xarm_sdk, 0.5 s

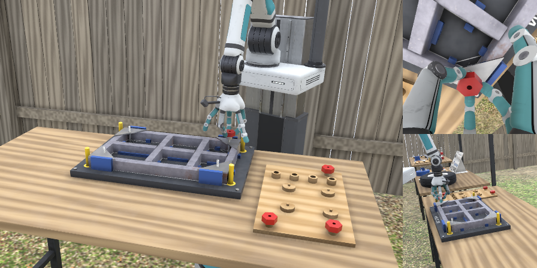R 380 53 84, -1 0 -100, -100 3 1, 33, tips 0 -24 146, 89 -28 145, 14 19 146, -15 21 146, -94 -31 144. Base. Camera 1562 786 597, -76 -55 -35, -59 80 2
arm.set_servo_cartesian([379.6, 52.8, 83.8, 179.5, 0.0, -91.7])
arm.set_gripper_position(175)
arm.move_thumb(0.0, -23.5, 145.8)
arm.move_index(89.1, -28.5, 144.9)
arm.move_middle(13.7, 19.3, 145.9)
arm.move_ring(-15.3, 20.7, 146.3)
arm.move_little(-94.1, -30.6, 143.7)
base.move(0.0, 0.0, 0.0)

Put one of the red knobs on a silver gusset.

arm.set_servo_cartesian([379.3, 52.3, 73.2, 179.6, 0.0, -91.7])
arm.set_gripper_position(92)
arm.move_thumb(0.0, -2.5, 134.0)
arm.move_index(89.2, -28.5, 144.9)
arm.move_middle(2.7, 5.2, 136.9)
arm.move_ring(-3.9, 2.3, 134.7)
arm.move_little(-99.5, -32.6, 139.7)
base.move(0.1, 0.0, 0.0)
